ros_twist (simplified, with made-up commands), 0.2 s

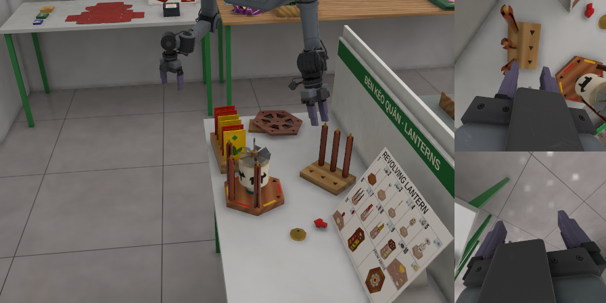R 260 -293 132, 0 0 -100, 0 -100 0, 94. L 335 519 243, 8 33 -94, 97 -23 0, 40. Base. Camera 1708 1228 1080, -65 -54 -54, -63 78 -2

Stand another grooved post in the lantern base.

right_twist: {linear: {x: 0.000, y: 0.000, z: 0.000}, angular: {x: 0.00, y: 0.00, z: 0.00}}
right_gripper: {position: 0.094}
left_twist: {linear: {x: -0.157, y: 0.022, z: -0.008}, angular: {x: 0.00, y: -0.02, z: 0.29}}
left_gripper: {position: 0.040}
cmd_vel: {linear: {x: 0.000, y: 0.000}, angular: {z: 0.00}}
